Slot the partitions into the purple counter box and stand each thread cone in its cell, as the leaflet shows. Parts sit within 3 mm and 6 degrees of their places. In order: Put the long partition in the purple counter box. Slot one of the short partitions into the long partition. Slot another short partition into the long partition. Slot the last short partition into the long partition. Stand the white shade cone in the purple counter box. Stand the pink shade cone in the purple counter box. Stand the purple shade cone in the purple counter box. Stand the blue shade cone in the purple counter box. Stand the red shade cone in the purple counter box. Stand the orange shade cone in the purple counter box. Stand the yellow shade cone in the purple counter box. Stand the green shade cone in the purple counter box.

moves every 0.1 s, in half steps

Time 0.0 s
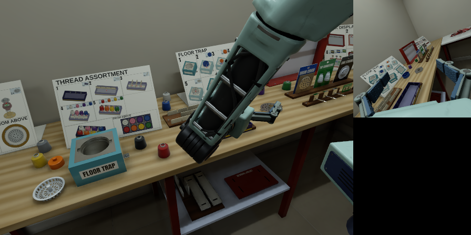C531 R543566385561506579576520439138e541488305

hold
B504498505
B515494517
B529489532
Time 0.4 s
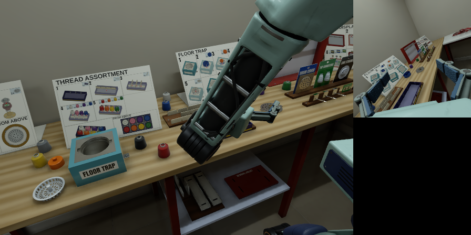C531 R542566386559506581579520441138e542488306

B541484545
B550481555
B554480560
B553481559
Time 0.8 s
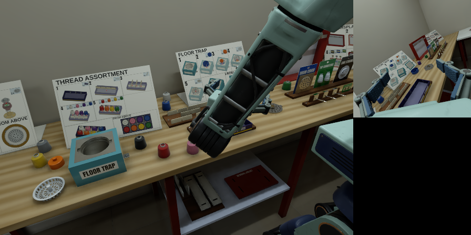C531 R539566395547506588586520453138e550488316

B547483553
B538486543
B525491529
B511496513
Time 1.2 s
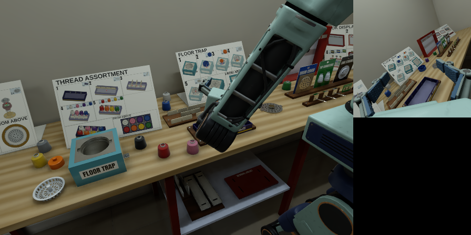C531 R534566402534506594592520465138e556488325

hold
hold
hold
hold
hold
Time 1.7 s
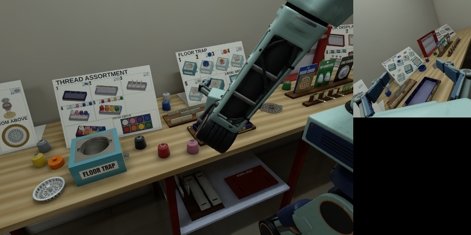C531 R534566402534506594592520465138e556488325

hold
R498502501
R494508501497500499500
R488514503495500498500e488502517
R485518505494502496500e483504526
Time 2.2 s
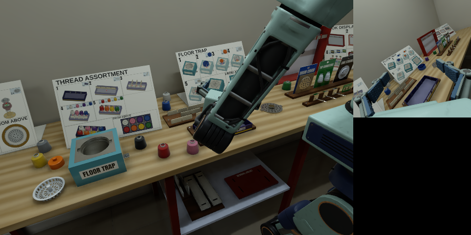C531 R532568402534508594592518465138e555488326

R481524507491502495500e480506529
R477528508489502494500e477506535
R472532511487502495500e476506542
R468536513482502495500e475508549
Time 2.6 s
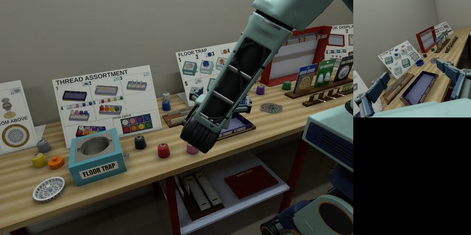C531 R527574404536514592592512462138e549490334

R467540513480504496500e474508557
R466540516479504497500e472510564
R463540520479504499500e474510572
R462540522476506500500e477512577
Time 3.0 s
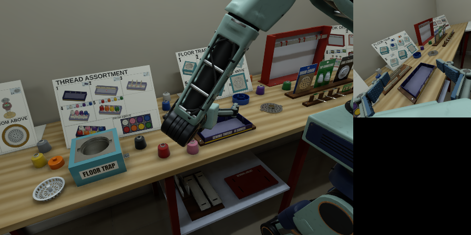C531 R520583407540526588590503458138e543493348

R460538528474506501500e482510584
R456534534473508504500e487512590
R459528539472510506500e493510594
R457522545472510511500e498510600
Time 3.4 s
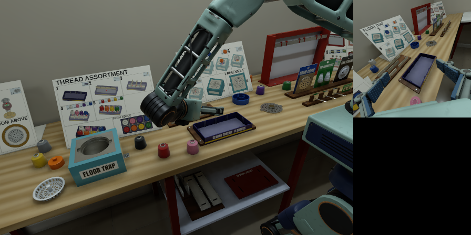C531 R509591415546546576587496451138e540496367

R458518551473512513500e506512603
R461514558472514515500e513514602
R463510562471514518500e519514602
R466508564473516522500e526516603
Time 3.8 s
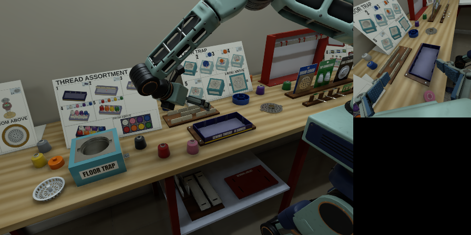C531 R501594428547566559581494442138e542500389

R468506568472520524500e532520602
R471504571471522527500e537522598
R476500575472524531500e544522594
R479496578475524532500e550522587
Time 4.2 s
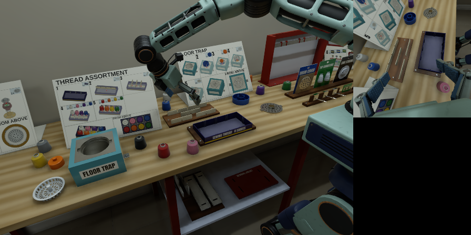C531 R495594443539585535571496430138e549505410

R485492582476524533500e552522584
R493488585478526533500e556522577
R501484588481526531500e555522569
R508480587483526530500e553518561
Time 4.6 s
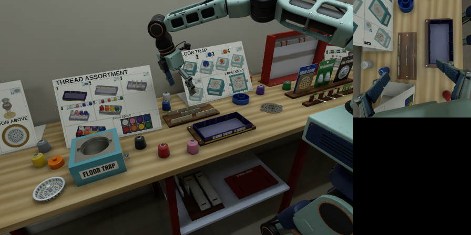C531 R494591462523596514556499417138e560511426

R515478584486526526500e553518552
R519480579489522523500e552518544
R521482572490520522500e546512538
R523484564493518519500e541510531
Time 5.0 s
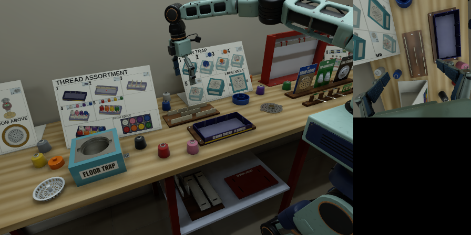C531 R499587479507600503541500409138e571515436

R522486552495514513500e533508522
R516488539496512511500e526506517
R510492526497508508500
R506498513
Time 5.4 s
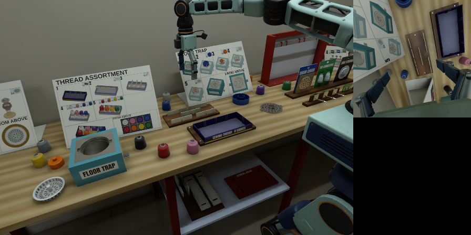C531 R502584486500600500535500406138e576516440

R502500504
hold
hold
R499518498500500500460
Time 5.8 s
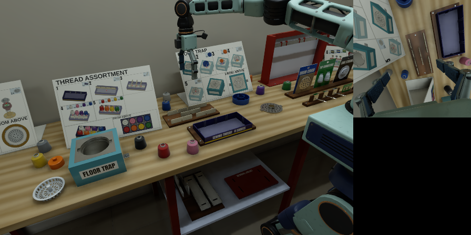C531 R502585486500600500535500406138e577516440

R496540495500500500460
R496554495500500500460
R494558496501500502460
R496560495500500500460
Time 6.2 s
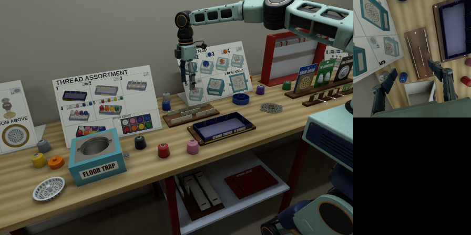C531 R501595485500600500535500406099e577520442

R496560495498500501460
R495560494499500503460e502532510
R496560495501500502460e502534508
R495558494500500500469
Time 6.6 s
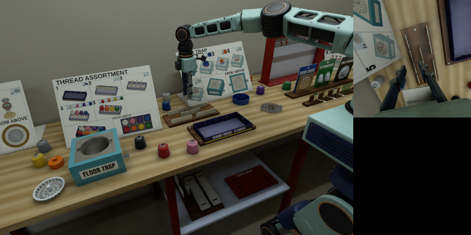C531 R500610484499600499535500406034e577527443

R493558494
R495560494
R496558495
R496550497
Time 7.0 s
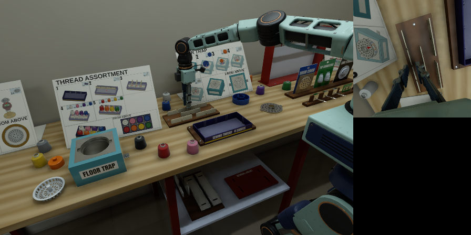C531 R499622483500600499535499406024e574533442

R497540499
R500530500
R500524500
R500514500
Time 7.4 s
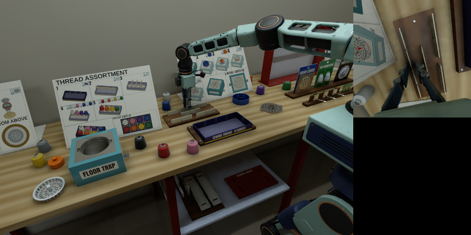C531 R499627483499600499535500406024e573537442

R500514500500498500490
R500514500500498500490
R500514500500500500490
R499514503501500502480
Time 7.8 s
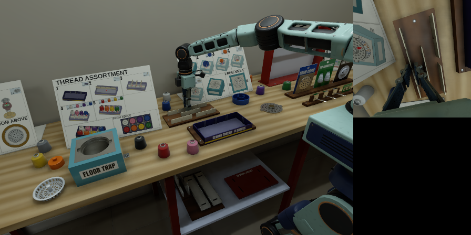C531 R499627483500600500535500406014e573537442

hold
hold
hold
hold
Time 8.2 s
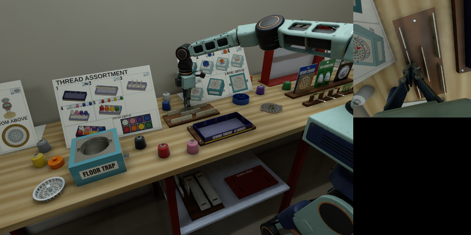C531 R499628483499600500535500406002e574537442

hold
hold
R500490500
R500468500e511486506
R505438496
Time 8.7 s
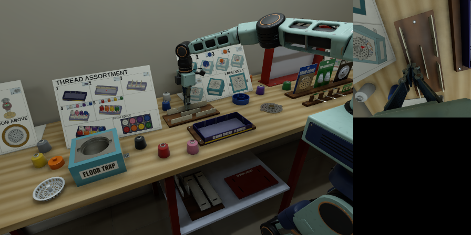C531 R499623483499600500535500406001e575535443

R514426487
R533442462
R553470440
R564490428e581450522
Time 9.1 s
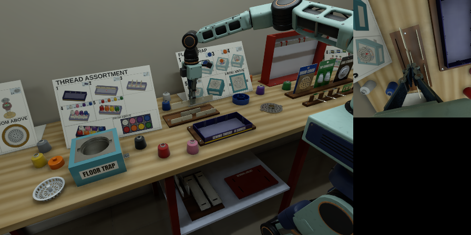C531 R505613475499600501535501406001e587522447

R565498423e574460516
R565500423e566462509
R565500423e559462503
R567500422496498497500e555462499
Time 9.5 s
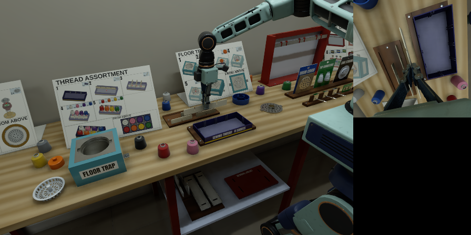C531 R521613456499600501535501406001e602513449

R565500423e547464496
R560500430499500498500e541468494
R552502440e534472493
R537510456e521488497
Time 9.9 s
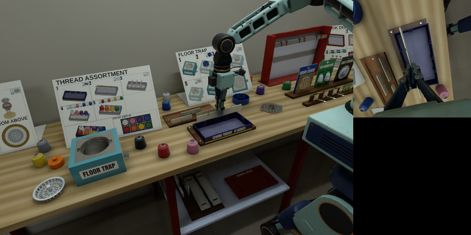C531 R534613442499600501536502407001e612505447

R522518472
R509520487
R502514495
R500508500
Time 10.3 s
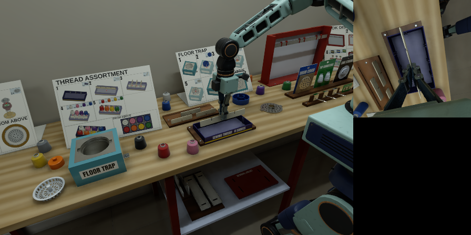C531 R536617439500600500536500407001e613505448

hold
hold
hold
R497502499
R496504495
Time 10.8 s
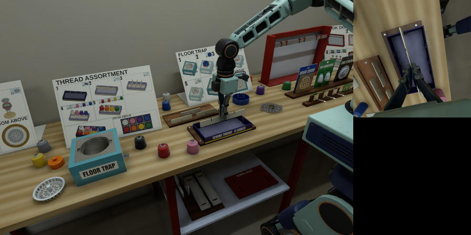C531 R535617439500600500536500407001e613505448

R495506494
R495508494
R495508494
R497508495
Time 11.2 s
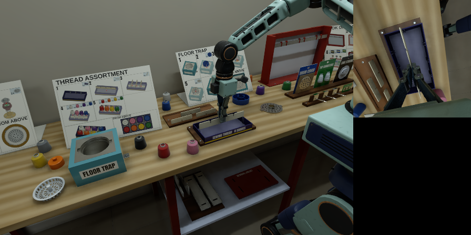C531 R534619438500600500536501407001e611506448

R498510496
R499510498
R500510500
R501512502
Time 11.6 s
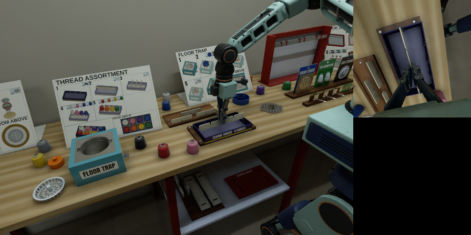C531 R534621438500600500536501407001e610507448

R501512502
R500512500
R499510498
R500510500
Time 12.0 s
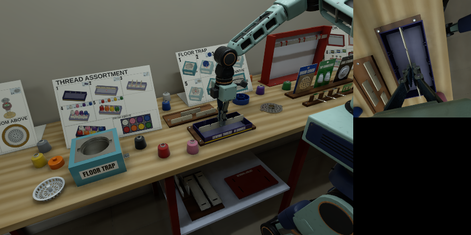C531 R534623438500600500536501407001e609508449

R500512500
R500512500
R500510500e499508503
R500510500e502510504
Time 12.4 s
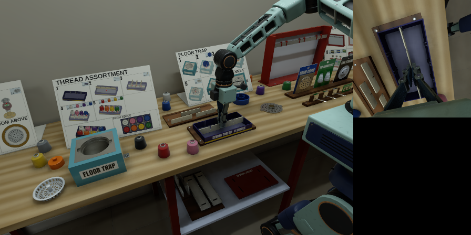C531 R534626438500600500536500407001e608510449

R500510500503500501500e499508503
R500512500
R500512500500500500500
R500510500
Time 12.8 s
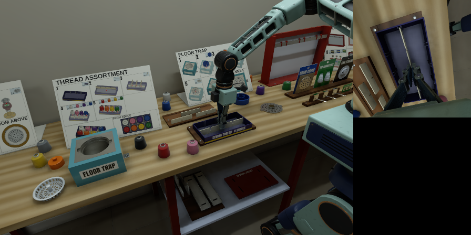C531 R534627438499600501536501407001e608511449

R500500500500500500500
hold
hold
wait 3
R500502500500500500518
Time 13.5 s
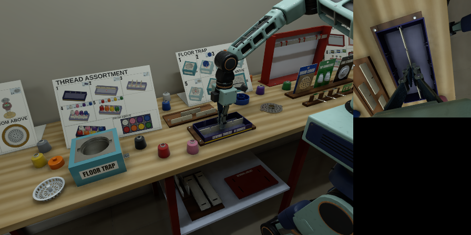C531 R534627438499600501536502407001e609511449

R500500500499500498500
hold
hold
hold
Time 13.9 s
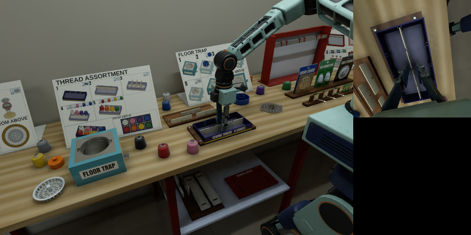C531 R534627438500600501536501407024e608511449

hold
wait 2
R499480498
R496458500
R479448508
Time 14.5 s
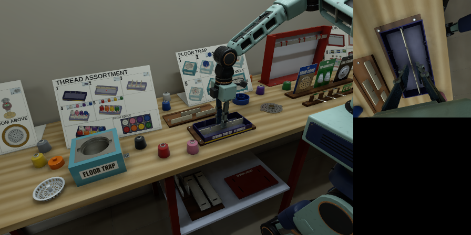C531 R534623438499600501536501407024e609508448

R455452517
R428470525e457514498
R411488533498500501500e438534500
R403498534e428540496
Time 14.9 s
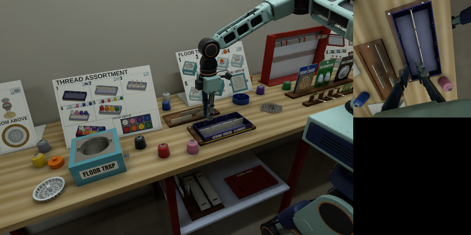C531 R517616444500600500536500407024e600510448

R403498534e422538490
R403498534e422538484
R404498536501502502500e419540478
R410498533e424538474
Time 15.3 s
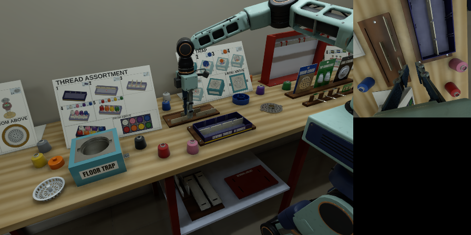C531 R496615451500600499535499406024e582519444

R419498529501500502500
R439506522
R459514517
R478516510
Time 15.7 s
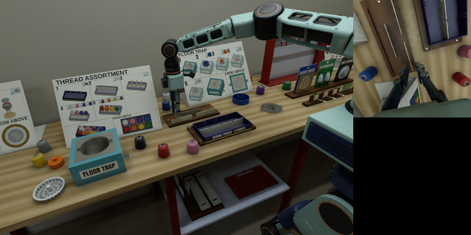C531 R484617456500600498535498407024e569527438

R493514503
hold
R501502502
hold
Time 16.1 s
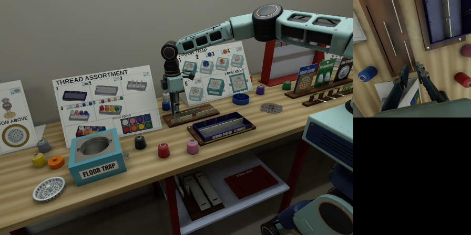C531 R484618456499600499536499407024e568528438

hold
hold
R497516504
R498532505
R499536503
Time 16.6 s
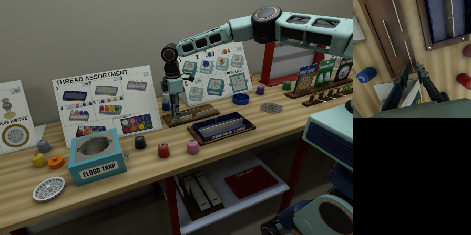C531 R484622456499600499536499407024e567530438

R501528502
R500516500
hold
hold
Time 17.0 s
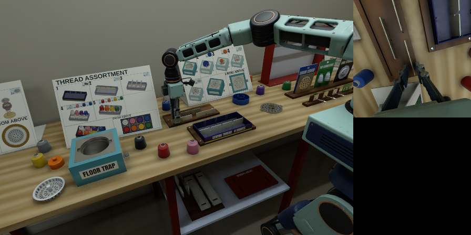C531 R484626457499600499535499407024e567532437

R500498500500500500476
hold
R500500500
hold
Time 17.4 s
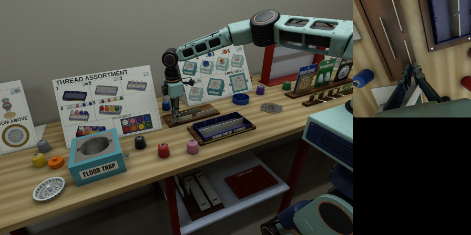C531 R484625457499600499535499407008e567532437

hold
hold
hold
hold
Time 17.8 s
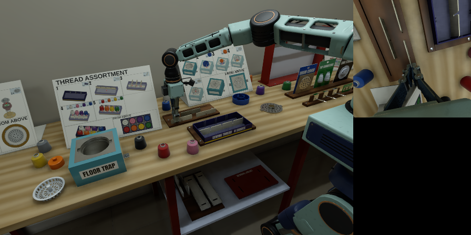C531 R484626456499600499536499407001e567532437

R499480503
R501458502501498502500e510480507
R509444496501490502500e519470511
R520448486500478500500e528464513
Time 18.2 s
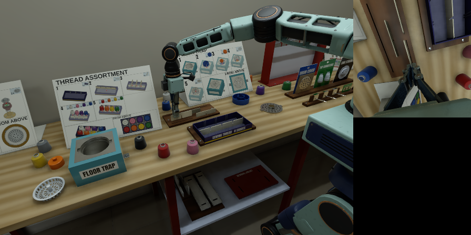C531 R485618456498600499539500408001e569528439

R532468474500464500500e537468518
R542490467500452500500e543476522
R547498465499446498500e545482521
R547498465499446498500e542484518
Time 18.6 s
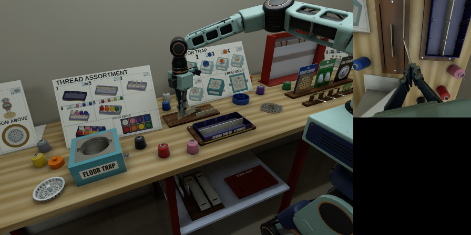C531 R493614450499600500567501426001e579522443

R547500465499446498500e541486516
R547502465500446500500e541490516
R547500465500448500500
R547500465500448500500
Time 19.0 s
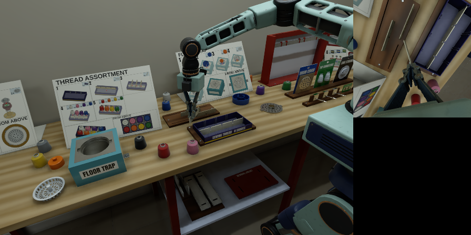C531 R504614442499600500591501459001e588518446

R547500465499446498500
R547502465501446497500e536494510
R546500465502446499500e536498510
R547500465500446500500
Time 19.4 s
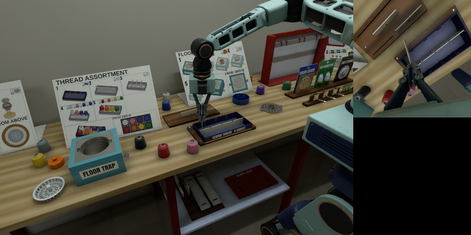C531 R514614434499600500600501499001e596516449

R542500467499452498500
R537502471499458498500
R529510477499466498500
R522518485500478500500
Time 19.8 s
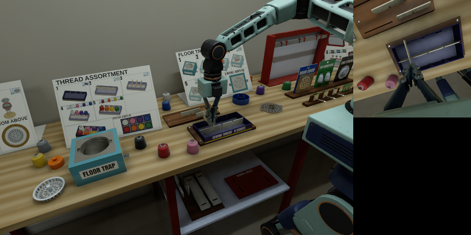C531 R522615428499600500595501531001e602514449

R511518490500488500500
R503514496e502512504
Re499512503
R498504501
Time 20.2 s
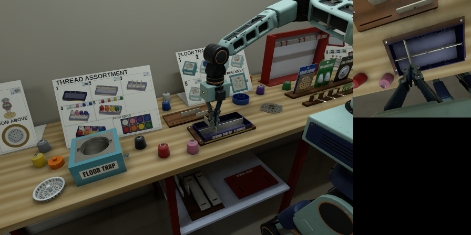C531 R524618426499600500593501536001e602517450

hold
hold
hold
R500500500499500498500
R502502499
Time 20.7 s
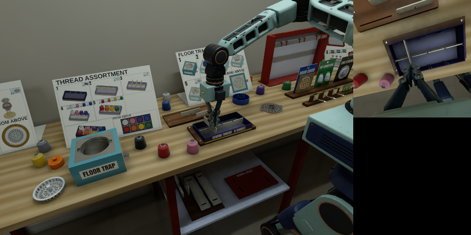C531 R523618426500600500593500536001e602517450

R502506499497500499500
R502508499
R500514500
R500518500
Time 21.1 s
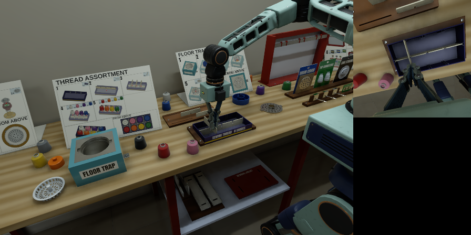C531 R524619426500600500593500536001e602517450

R498498501
R500486500500500500500
hold
hold
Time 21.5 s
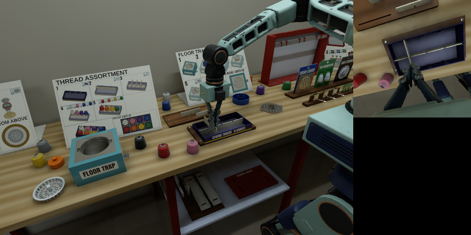C531 R524618426500600499593500536001e602517450

hold
hold
hold
R500500500499502498500
R500502500
